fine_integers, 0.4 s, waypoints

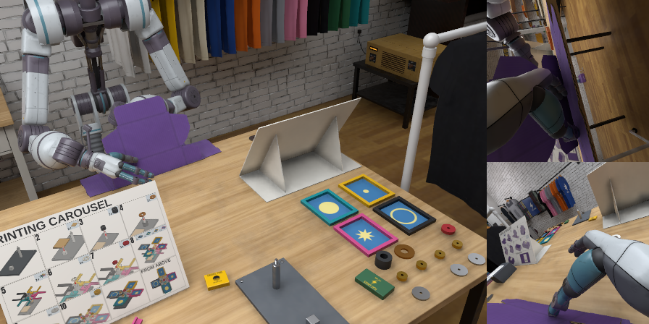R 754 -89 81, 2 87 -49, 100 1 6, 119, tips 27 -21 149, 30 129 154, 6 130 154. L 583 11 17, 68 61 -42, -67 74 -2, 85, tips 21 -6 153, 25 -113 154, 6 -111 154. Base. Camera 2092 -444 907, -74 43 -52, 52 85 -4
75423,-8905,8125,-15504,-16249,-9746,11900,2712,-2068,14931,2984,12929,15370,570,12955,15424,58300,1132,1734,-7461,18923,4517,8520,2107,-604,15308,2538,-11263,15385,608,-11065,15432,0,0,0

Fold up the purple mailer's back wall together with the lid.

79292,-9116,7216,-15455,-16391,-9893,11263,2112,-1368,15231,2974,11908,15480,575,11823,15422,58502,1268,1067,-7420,19076,4812,8383,2102,-695,15324,2972,-11010,15413,609,-11087,15434,-7,-10,-2
